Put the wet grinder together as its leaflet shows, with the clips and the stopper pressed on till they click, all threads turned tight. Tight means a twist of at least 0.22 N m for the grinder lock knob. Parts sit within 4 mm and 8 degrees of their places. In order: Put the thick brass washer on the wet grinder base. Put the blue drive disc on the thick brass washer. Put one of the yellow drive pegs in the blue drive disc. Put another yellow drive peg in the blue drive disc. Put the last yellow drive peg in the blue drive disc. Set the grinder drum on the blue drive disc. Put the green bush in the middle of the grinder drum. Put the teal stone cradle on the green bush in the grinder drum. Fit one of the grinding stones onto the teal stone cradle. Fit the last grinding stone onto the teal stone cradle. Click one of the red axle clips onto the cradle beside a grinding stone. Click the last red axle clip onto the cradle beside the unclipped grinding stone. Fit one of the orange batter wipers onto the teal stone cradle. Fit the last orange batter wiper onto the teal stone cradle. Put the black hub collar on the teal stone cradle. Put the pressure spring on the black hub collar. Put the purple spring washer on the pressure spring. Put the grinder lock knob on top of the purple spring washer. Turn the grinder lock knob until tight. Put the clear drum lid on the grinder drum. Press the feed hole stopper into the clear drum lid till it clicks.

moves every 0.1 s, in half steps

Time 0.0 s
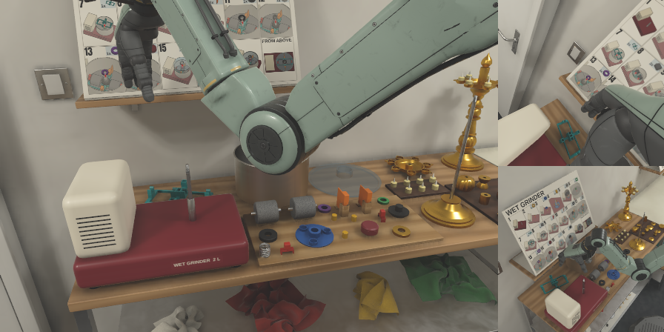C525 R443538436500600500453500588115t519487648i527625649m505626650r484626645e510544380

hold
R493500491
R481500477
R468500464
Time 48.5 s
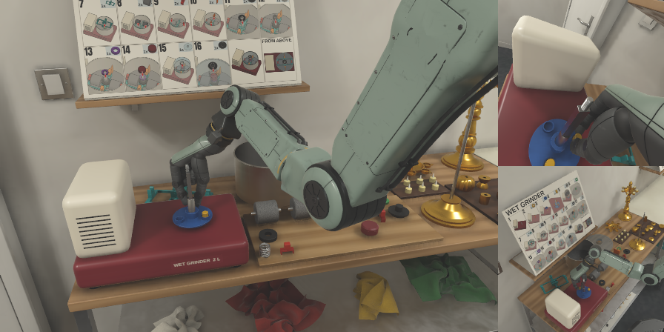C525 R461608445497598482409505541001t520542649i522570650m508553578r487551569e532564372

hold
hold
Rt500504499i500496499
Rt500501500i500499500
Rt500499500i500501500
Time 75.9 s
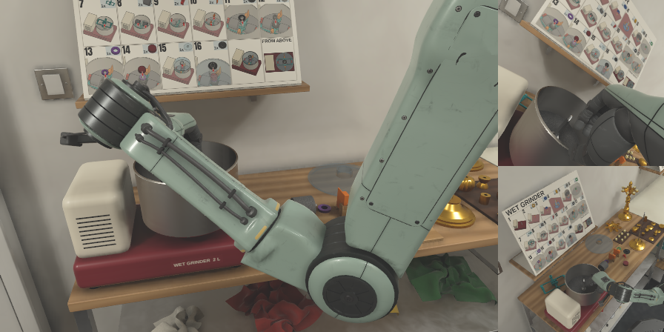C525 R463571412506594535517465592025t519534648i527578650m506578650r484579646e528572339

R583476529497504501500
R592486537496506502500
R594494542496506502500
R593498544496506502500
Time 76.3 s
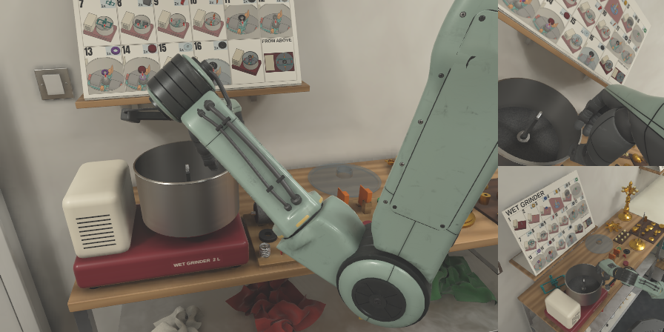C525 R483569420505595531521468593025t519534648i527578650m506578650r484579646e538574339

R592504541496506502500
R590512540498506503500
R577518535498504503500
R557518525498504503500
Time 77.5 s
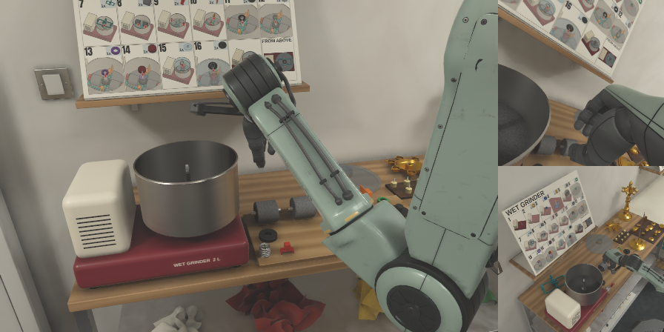C525 R504573429503596528526472592025t519534648i527578650m506578650r484579646e549575334

hold
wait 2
Rt500498501i499503501m500499499
Rt500488503i498516503m500488490r500494497
Rt500471503i496532502m501475469r501477479
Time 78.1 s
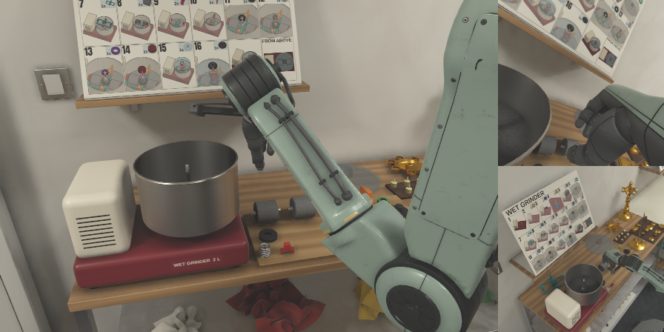C525 R504573429503596528526472592034t519526651i526589653m506569643r484574643e549575334

Rt501463500i494539498m502477451r502468454
Rt500466496i494529495m502489456r502480449
Rt500480496m501499477r501495460
Rm501499493r501500482
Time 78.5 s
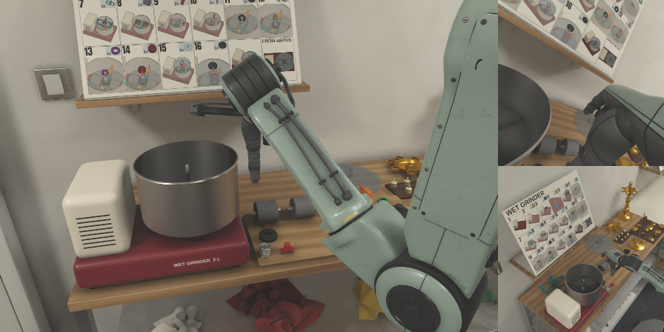C525 R504573429503596528526472592080t519488648i520624649m508552594r486548585e549575334

Rm500501495r500499493
Ri500501500m500501496r500500496
Rr500501497
hold
Rt500504501
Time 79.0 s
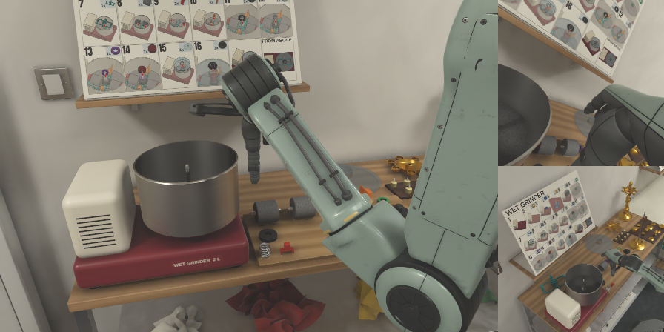C525 R504573429503596528526472592083t519487647i519625648m508553590r487548580e549575334

R513508505497500501500t500508501i500496501
R535522516t500511501i500493502
R557536525496500502500t500511500i500491501
R576544529495502504500t500511500i500490501
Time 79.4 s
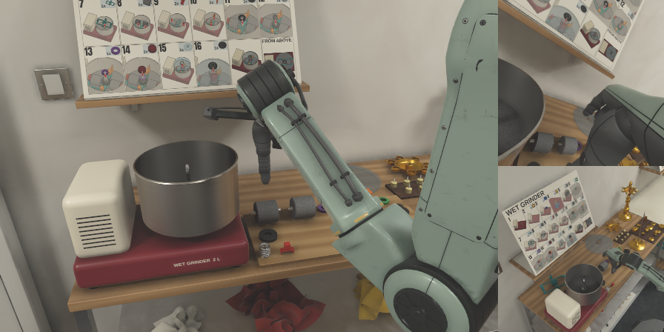C525 R511578433502597526526475593067t519499649i520618650m508553590r487548580e552575331

R588546532495504504500t500510500i500490500
R590548533495506504500t500509499i500490500
R589546530496508502500t500510493i500490498
R592544529496508502500t501511485i500490492
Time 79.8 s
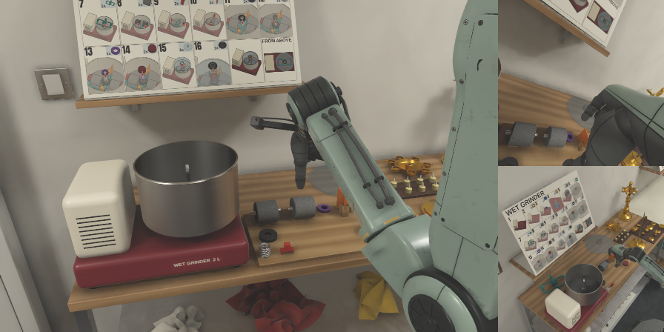C525 R530588440500598521530480593047t519512647i520604650m508553590r487548580e555575326

R594542530496508502500t502510483i501490487
R595540529498510503500i502491484
R595540529498510503500t501506494i502491488
R594542530498510503500t501504497i500499499
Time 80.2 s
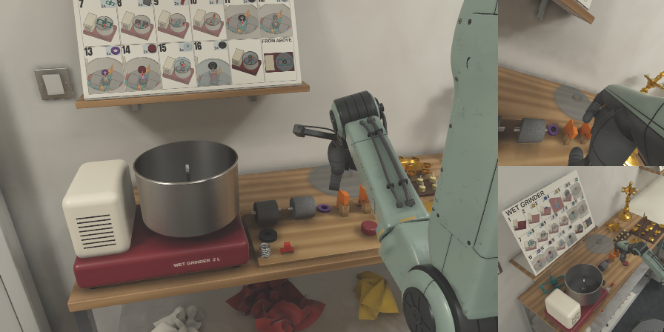C525 R551597446498598518537484592029t522523630i522590632m508553590r487548580e553575326

R592542534498512503500t501510497i500495503m500500498r500500498
R590544537496510502500t500498499i500500498m500499500r500501500
R585548541496510502500t500499501i501498496m500500501r500500501
R581550548497510505500t500499501m500500501r500500501
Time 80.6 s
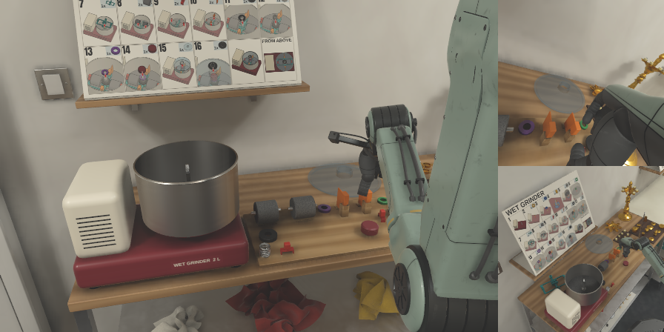C525 R571608454495599515544488589025t522526628i522588631m508552590r487549579e553575333

R576552552498508508500i500497499
R571554556499508506500t500507498i501490497m500500498r500500498
R564556561499508506500t500501500i500498500m500500499r499500500
R557558564498508508500t500499500m500500501r500500501
